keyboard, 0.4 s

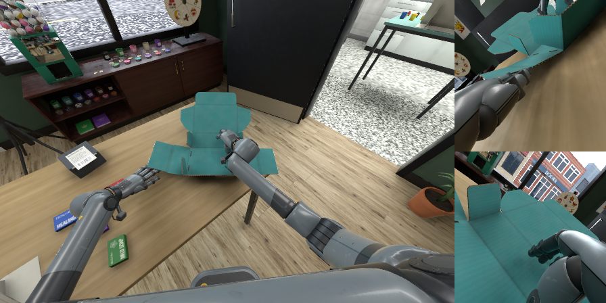R -14 604 530, -15 94 32, -39 -35 85, 96, tips 16 -13 122, 29 104 124, 6 107 124, -18 107 121. L -338 652 328, 11 97 22, -37 25 -89, 28, tips 58 -103 74, 33 -142 97, 6 -153 102, -22 -144 97. Base. Head -6 50. Camera 642, 0 77 64, 100 0 0

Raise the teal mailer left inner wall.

R> s3 i4 j2 L> d26 r42 s2 k3 j1 index 0 -1 -2
